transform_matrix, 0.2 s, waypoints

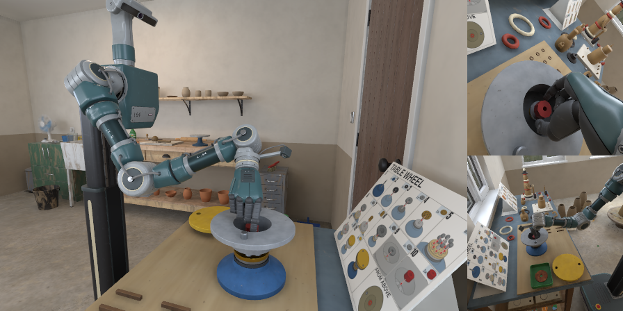R 590 -224 138, -1 0 -100, 25 -97 0, 22, tips 11 23 123, 15 76 125, 7 44 66, -10 42 58, -22 40 52. Base. Camera 701 -738 400, -29 94 -17, 95 30 1
matrix: 0.968 0.250 -0.005 0.590 0.250 -0.968 -0.001 -0.224 -0.005 -0.001 -1.000 0.138; gripper: 0.022; thumb: 0.011 0.023 0.123; index: 0.015 0.076 0.125; middle: 0.007 0.044 0.066; ring: -0.010 0.042 0.058; little: -0.022 0.040 0.052
base: 0.000 0.000 0.000

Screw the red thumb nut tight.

matrix: 0.968 0.250 -0.006 0.590 0.250 -0.968 0.000 -0.223 -0.006 -0.001 -1.000 0.138; gripper: 0.025; thumb: 0.014 0.019 0.124; index: 0.015 0.076 0.126; middle: 0.007 0.043 0.073; ring: -0.010 0.041 0.061; little: -0.021 0.038 0.056
base: 0.000 0.000 0.001
